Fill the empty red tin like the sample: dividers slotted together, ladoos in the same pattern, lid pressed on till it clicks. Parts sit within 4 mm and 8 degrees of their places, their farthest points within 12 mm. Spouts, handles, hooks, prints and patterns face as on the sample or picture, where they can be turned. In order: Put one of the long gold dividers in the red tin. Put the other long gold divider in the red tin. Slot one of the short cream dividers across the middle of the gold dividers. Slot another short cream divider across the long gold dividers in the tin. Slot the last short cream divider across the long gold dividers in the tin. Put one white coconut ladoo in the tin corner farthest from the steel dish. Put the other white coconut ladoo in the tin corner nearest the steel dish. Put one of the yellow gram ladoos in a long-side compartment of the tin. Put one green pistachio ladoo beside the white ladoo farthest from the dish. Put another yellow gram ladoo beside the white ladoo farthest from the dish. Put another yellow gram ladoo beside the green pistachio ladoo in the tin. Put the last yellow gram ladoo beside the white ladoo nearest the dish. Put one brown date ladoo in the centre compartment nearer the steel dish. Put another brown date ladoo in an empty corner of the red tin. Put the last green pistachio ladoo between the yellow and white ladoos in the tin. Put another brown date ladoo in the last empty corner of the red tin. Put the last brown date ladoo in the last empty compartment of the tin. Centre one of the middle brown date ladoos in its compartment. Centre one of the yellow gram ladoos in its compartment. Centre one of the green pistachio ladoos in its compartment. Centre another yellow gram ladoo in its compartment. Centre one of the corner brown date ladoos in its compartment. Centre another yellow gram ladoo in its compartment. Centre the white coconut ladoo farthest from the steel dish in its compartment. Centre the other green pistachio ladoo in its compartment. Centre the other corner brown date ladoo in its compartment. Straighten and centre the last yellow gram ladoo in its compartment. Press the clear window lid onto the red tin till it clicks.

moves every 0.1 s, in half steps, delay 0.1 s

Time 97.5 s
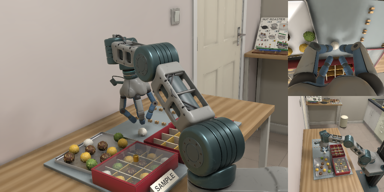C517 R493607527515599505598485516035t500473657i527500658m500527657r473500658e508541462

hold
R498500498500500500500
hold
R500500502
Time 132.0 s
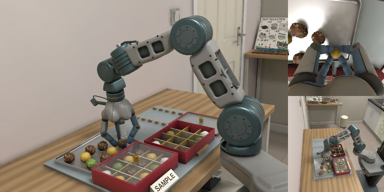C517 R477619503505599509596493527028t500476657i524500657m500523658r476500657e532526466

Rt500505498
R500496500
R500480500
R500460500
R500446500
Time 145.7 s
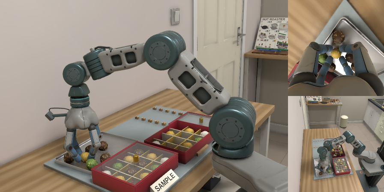C517 R449619480501599489563508577035t500473657i527500657m500527657r474500658e514536466

hold
Rt500505500i496500500m500496500r506500500
hold
Rt500505500i496500500m500496500r506500499
Rt500501499i497500499m500497499r504500498
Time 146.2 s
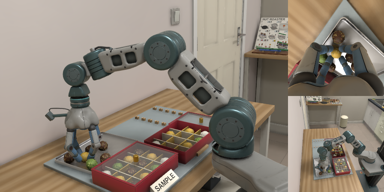C517 R449619480501599490563508577030t500476658i525500657m500525658r476500658e515536466

Rt500504497i493500496m500492496r508500495
Rt500505497i491500496m500491496r510500495
hold
hold
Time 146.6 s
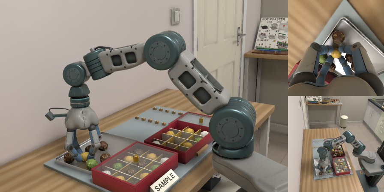C517 R449619480501599489563508577028t500477657i524500657m500524657r477500657e515536466

R500488500
R500470500
R500454500
R500446498
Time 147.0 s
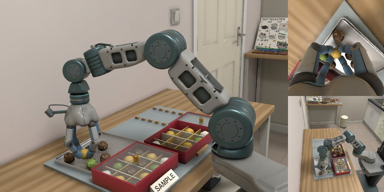C517 R449615480501599490563508577028t500477657i524500657m500524657r477500657e515535466

R511446502500502500500
R528448504500508500500
R555460508500518498500
R582480511500526498500
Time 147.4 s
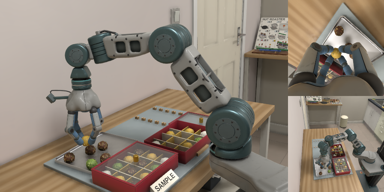C517 R453604480500599490566508574028t500477657i524500657m500524657r477500657e518531465

R599496513500530500500
R603500514500532500500e600468497
R603500512500532498500e595474496
R601500513500530498500
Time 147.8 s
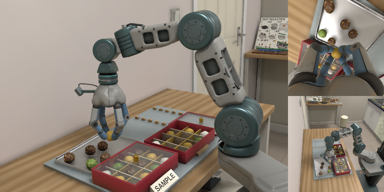C517 R473603483498600490581508558028t500477657i524500657m500524657r477500657e537523464

R601500513500530500500
R601500515500532498500
R603500514500532498500
R601500513498532498500
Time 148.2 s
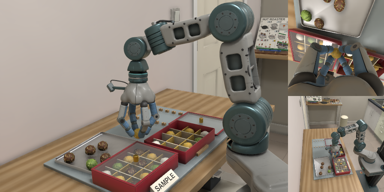C517 R495603486496600491593507537028t500477657i524500657m500524657r477500657e557518461

R595506512498530498500
R582516511500526498500
R559530508500518500500
R529540504500508500500
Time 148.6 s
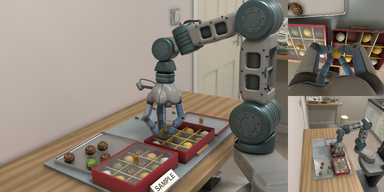C517 R514605488494599492598508517028t500477657i524500657m500524657r477500657e573517456

R509542502
R500540500500500498500
R500528498
R500514500
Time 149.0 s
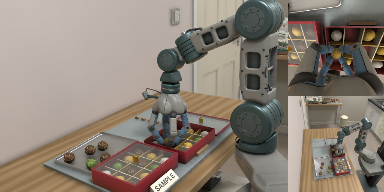C517 R516614488494599491599507515028t500477657i524500657m500524657r477500657e573517456

hold
R500500500
hold
Rt500502499i496500498m500496498r504500498
Rt500499500i499500500m500499500r499500500
R500490500t500498500i502500500m500502500r498500500
R500472500
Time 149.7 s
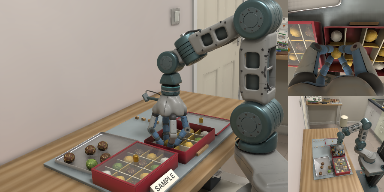C517 R516615488494599491599507515029t500476657i524500657m500524657r476500657e572517457

R485458499500496500500e510498498
R464452496502490500500r499500500
R437464493502484500500t500499500r498500500
R408484489504478499500
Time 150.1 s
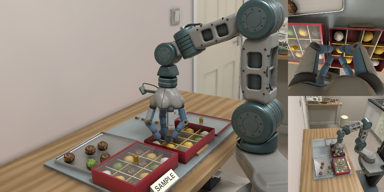C517 R513607488494599492598507518032t500475657i526500657m500526657r475500657e573517456

R391500487504472499500
R386502486504470501500i501500500m500501500
R389502487506470501500
R389502487506472501500
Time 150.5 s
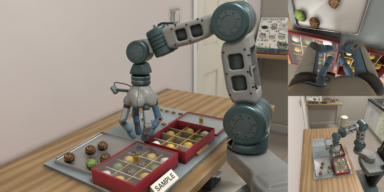C517 R491605486496600493593506537033t500474657i526500657m500526657r473500657e556518460

R387502488504472501500
R389500487504470499500
R389500487506470499500
R386502486506472501500
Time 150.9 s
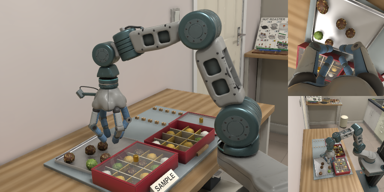C517 R468605483498600496583504556034t500474657i527500657m500527657r473500657e535523462

R391502487504472501500
R399502489504474499500
R418502491504478499500
R443502494502484502500
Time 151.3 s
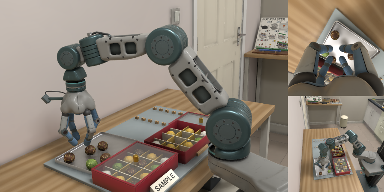C517 R445605481500600498569501572034t500474657i527500657m500527657r473500657e513533460

R467500497502492502500
R484498500502496502500
R491500498
R498498500
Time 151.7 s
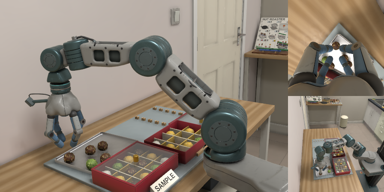C517 R436606480500600500563500577034t500474657i527500657m500527657r473500657e505538459

hold
hold
hold
R502514500
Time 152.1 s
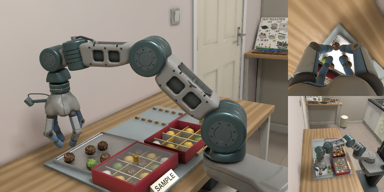C517 R436606480500600500563500578034t500474657i527500657m500527657r473500657e505538459

R502528500
R500534500
R500534500e500512508
R500534500
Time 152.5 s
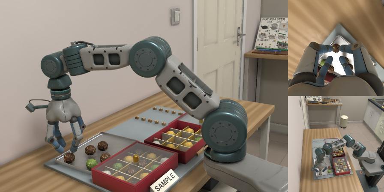C517 R436611480500600500563500578034t500474657i527500657m500527657r473500657e505538459

R500532502
R500528500
R500524498
R502514500
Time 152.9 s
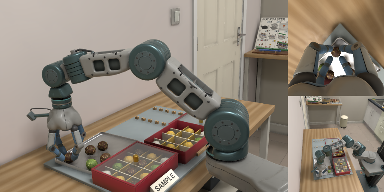C517 R436618480500600500563500578034t500474657i527500657m500527657r473500657e504540460

hold
Rt500499501
hold
Rt500503500i496500500m500496500r505500500
Rt500504500
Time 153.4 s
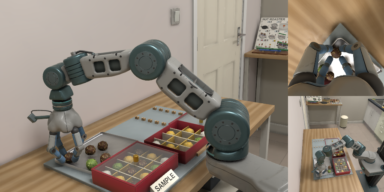C517 R436619480500600500563500578034t500474657i527500657m500527657r473500657e504540460

Rt500499500m500496500
R500502502t500501500i499500500m500499500r501500500
Rt500504499i495500498m500495498r506500498
Rt500507497i491500496m500492496r509500495
hold
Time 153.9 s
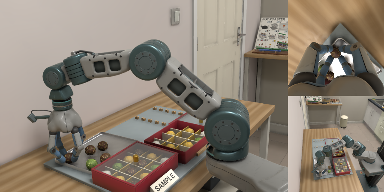C517 R436619480500600500563500578030t500475658i525500657m500524657r476500658e504541460

Rr508500496
R500498502t500505498
R500480502
R501460504
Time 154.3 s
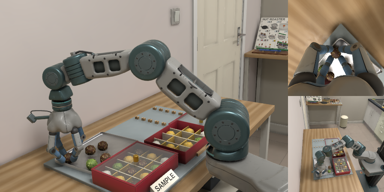C517 R436619479500600500563500578028t500476657i524500657m500523656r477500657e504541460

R502448502
R504444499
R519446504500504500500
R541452509500510500500
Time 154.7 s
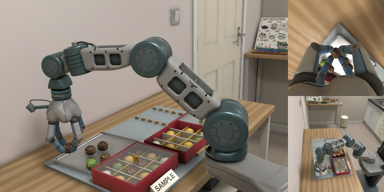C517 R436609480500600500563500577028t500476657i524500657m500523656r477500657e505538459

R571472515500518498500
R592490519500522498500
R601498521498524500500
R603498523498524500500
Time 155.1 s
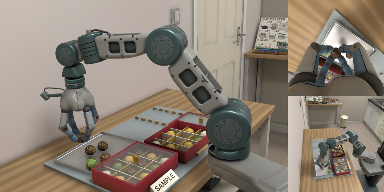C517 R450603483500600500572500570028t500476657i524500657m500523656r477500657e518530460

R601500521500524498500
R601500521500524498500
R601500523500524498500e587478506
R603498523500526498500
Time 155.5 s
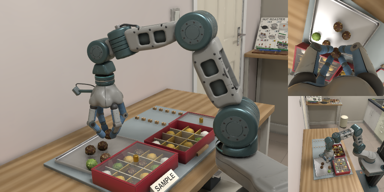C517 R471603487500600500583500556028t500476657i524500657m500523656r477500657e537522461

R601498523500526498500
R598500519500524500500
R601500521498524498500
R603500523498524498500
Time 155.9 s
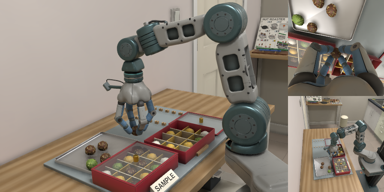C517 R493603492499600501592500539028t500476657i524500657m500523656r477500657e556518460

R601500523500524498500
R596502520500524498500
R582514517500520498500
R562530513500514500500
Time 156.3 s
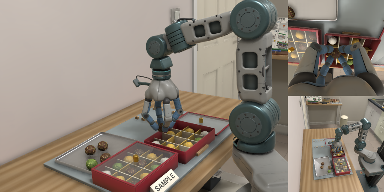C517 R515603496500600500598500522028t500476657i524500657m500523656r477500657e572517457

R534540507500508500500
R511544504
R500542502
R498536500
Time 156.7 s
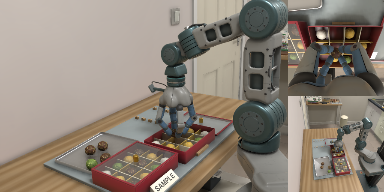C517 R524611498500600500599500515028t500476657i524500657m500523656r477500657e575517456

R500520498
hold
hold
hold
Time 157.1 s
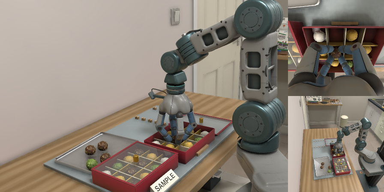C517 R523615498500600500599500515028t500476657i523500657m500523656r477500657e573517458

Rt500502500i496500499m500497499r504500499
Rt500499500i499500500m500499500r499500500
R500490500t500498500i502500500m500502500r498500500
R500470500
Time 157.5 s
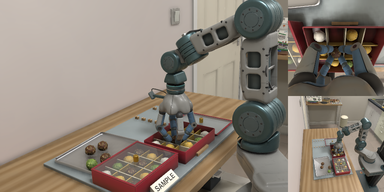C517 R523615498500600500599500515029t500476657i524500657m500524657r476500657e573517458

R487454497
R467450489498500498500r499500500
R436462477495500495500t500499500i501500500m500501500r498500500e464502512
R407484467492500493500m500502501
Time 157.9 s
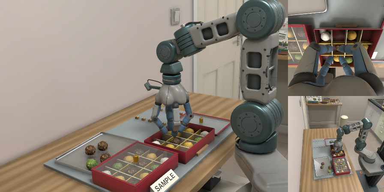C517 R519606496500600499599500515032t500474657i525500657m500525657r475500657e574517456

R389498461492500493500t500499501i501500501
R383502460493500495500i501500501
R383502460491500496500
R385504460491500496500r499500501
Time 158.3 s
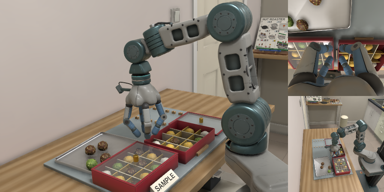C517 R495605488505600493599496515034t500473658i527500658m500527657r473500657e556518460

R387504459493500495500
R393502460493500497500
R411502468493502497500
R438502481
